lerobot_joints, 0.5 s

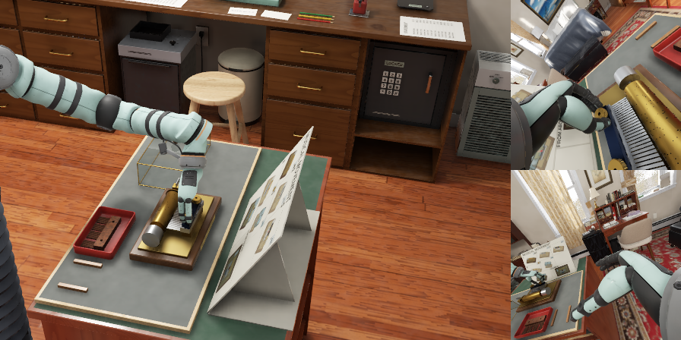R joints 18 71 -14 132 -109 38 -115, 411 -135 1079, -5 91 -41, 99 1 -10, 81, tips 13 -10 103, 18 89 104, 3 90 105. L joints 31 50 -4 79 107 -97 -21, 517 397 902, -1 1 -100, -58 81 1, 22, tips 14 -22 105, 18 -55 106, 3 -57 105. Torso joints 275. Base. Camera 1328 -485 1894, -47 67 -58, 80 59 4
{"right_j1.pos": 17.7, "right_j2.pos": 71.5, "right_j3.pos": -14.0, "right_j4.pos": 131.6, "right_j5.pos": -109.2, "right_j6.pos": 38.0, "right_j7.pos": -115.2, "right_grip.pos": 100, "right_thumb_x.pos": 12.6, "right_thumb_y.pos": -10.3, "right_thumb_z.pos": 103.3, "right_index_x.pos": 17.8, "right_index_y.pos": 89.0, "right_index_z.pos": 104.3, "right_middle_x.pos": 3.4, "right_middle_y.pos": 89.6, "right_middle_z.pos": 105.3, "left_j1.pos": 31.0, "left_j2.pos": 50.0, "left_j3.pos": -3.7, "left_j4.pos": 78.6, "left_j5.pos": 106.5, "left_j6.pos": -97.2, "left_j7.pos": -21.1, "left_grip.pos": 27, "left_thumb_x.pos": 14.4, "left_thumb_y.pos": -21.5, "left_thumb_z.pos": 104.7, "left_index_x.pos": 17.9, "left_index_y.pos": -55.5, "left_index_z.pos": 105.7, "left_middle_x.pos": 3.3, "left_middle_y.pos": -56.7, "left_middle_z.pos": 105.0, "t1.pos": 274.7, "forward.pos": 0.0, "left.pos": 0.0, "turn_left.pos": 0.0}

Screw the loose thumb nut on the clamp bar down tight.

{"right_j1.pos": 17.7, "right_j2.pos": 71.5, "right_j3.pos": -14.0, "right_j4.pos": 131.6, "right_j5.pos": -109.2, "right_j6.pos": 38.0, "right_j7.pos": -115.1, "right_grip.pos": 100, "right_thumb_x.pos": 12.6, "right_thumb_y.pos": -10.3, "right_thumb_z.pos": 103.3, "right_index_x.pos": 17.8, "right_index_y.pos": 89.0, "right_index_z.pos": 104.3, "right_middle_x.pos": 3.4, "right_middle_y.pos": 89.6, "right_middle_z.pos": 105.3, "left_j1.pos": 22.6, "left_j2.pos": 45.3, "left_j3.pos": -4.2, "left_j4.pos": 102.3, "left_j5.pos": 59.8, "left_j6.pos": -94.6, "left_j7.pos": 55.9, "left_grip.pos": 34, "left_thumb_x.pos": 12.8, "left_thumb_y.pos": -18.9, "left_thumb_z.pos": 104.7, "left_index_x.pos": 18.0, "left_index_y.pos": -60.0, "left_index_z.pos": 105.7, "left_middle_x.pos": 3.3, "left_middle_y.pos": -59.0, "left_middle_z.pos": 105.0, "t1.pos": 274.5, "forward.pos": -0.1, "left.pos": 0.1, "turn_left.pos": 0.0}
